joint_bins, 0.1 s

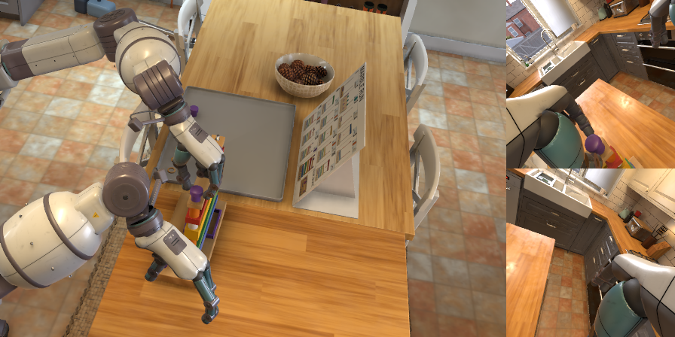R joints 143 66 -73 87 67 -98 43, 777 -553 288, 0 0 -100, 87 -50 0, 119, tips 21 -14 152, 30 130 154, 6 130 155. L joints 151 1 -82 70 82 -83 51, 782 -272 305, 0 0 -100, -94 35 0, 17, tips 21 -33 153, 25 -84 154, 9 -56 87. Torso joints 286. Base. Camera 816 -1385 1345, 6 75 -65, 99 3 12

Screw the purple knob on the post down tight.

128 128 128 128 128 128 128 255 128 128 128 128 128 128 128 128 128 128 128 128 128 128 128 128 0 128 124 128 128 132 128 128 128 128 128 128 128 128
